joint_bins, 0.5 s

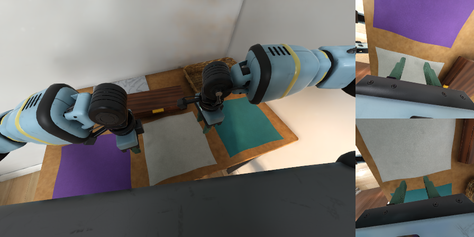R joints 122 36 -104 117 -92 78 -21, 430 -134 85, 0 0 -100, 98 20 0, 45. L joints 97 35 -78 125 75 -99 9, 385 116 84, 1 0 -100, 98 20 1, 48. Torso joints 395. Base. Head -7 56. Camera 189 -8 507, 55 -7 -83, -12 -99 0

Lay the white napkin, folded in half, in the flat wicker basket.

115 116 123 122 113 120 138 104 120 98 116 102 111 133 132 111 128 128 128 128 128 128
